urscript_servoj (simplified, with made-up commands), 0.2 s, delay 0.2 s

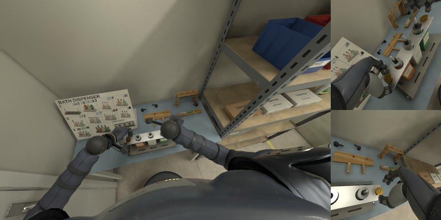R joints 11 19 -49 125 -17 -112 77, 389 -121 176, 0 1 -100, 83 -56 -1, 38, tips 15 20 124, 24 73 125, 6 73 125, -10 40 66, -22 39 60. L joints -1 37 -30 124 23 -65 13, 396 144 138, 0 0 -100, -86 51 0, 38, tips 15 -21 124, 24 -73 126, 7 -74 125, -10 -40 66, -21 -39 60. Torso joints 923. Base. Camera 121 -16 764, 56 -13 -82, -23 -97 0
right: servoj([0.1856, 0.3361, -0.8633, 2.1843, -0.3003, -1.9558, 1.3402])
right: rq_move(154)
right: set_thumb([0.015, 0.020, 0.124])
right: set_index([0.024, 0.073, 0.125])
right: set_middle([0.006, 0.073, 0.125])
right: set_ring([-0.010, 0.040, 0.066])
right: set_little([-0.022, 0.039, 0.060])
left: servoj([-0.0193, 0.6387, -0.5317, 2.1676, 0.3994, -1.1264, 0.2337])
left: rq_move(155)
left: set_thumb([0.015, -0.021, 0.124])
left: set_index([0.024, -0.073, 0.126])
left: set_middle([0.007, -0.074, 0.125])
left: set_ring([-0.010, -0.040, 0.066])
left: set_little([-0.021, -0.039, 0.060])
set_torso([0.923])
set_base([0.000, 0.000, 0.0000])

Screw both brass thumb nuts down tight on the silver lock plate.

right: servoj([0.1647, 0.3474, -0.8670, 2.1754, -0.3077, -1.9279, 1.3545])
right: set_index([0.024, 0.074, 0.125])
right: set_middle([0.006, 0.074, 0.125])
right: set_little([-0.021, 0.039, 0.060])
left: servoj([-0.0221, 0.6300, -0.5384, 2.1718, 0.3856, -1.1315, 0.2385])
left: rq_move(154)
left: set_index([0.023, -0.074, 0.125])
set_base([0.000, 0.000, -0.0001])
